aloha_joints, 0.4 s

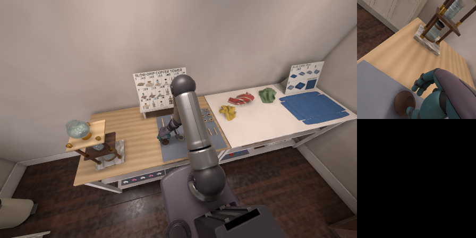R joints 2 64 -1 102 -104 -40 23, 463 91 67, 1 0 -100, 12 99 0, 31, tips 15 24 124, 23 71 125, 6 70 125, -10 40 66, -21 39 60. Torso joints 822. Base. Camera 13 130 919, 57 -19 -80, -32 -95 0
[0.039, 1.109, -0.023, 1.777, -1.810, -0.690, 0.397, 0.33, 0.015, 0.024, 0.124, 0.023, 0.071, 0.125, 0.006, 0.070, 0.125, -0.010, 0.040, 0.066, -0.021, 0.039, 0.060, 0.822, 0.000, 0.000, 0.000]

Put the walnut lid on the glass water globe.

[0.048, 1.168, -0.014, 1.745, -1.786, -0.677, 0.359, 0.26, 0.015, 0.028, 0.123, 0.023, 0.067, 0.125, 0.006, 0.067, 0.124, -0.010, 0.040, 0.066, -0.021, 0.039, 0.058, 0.822, 0.000, 0.000, 0.000]
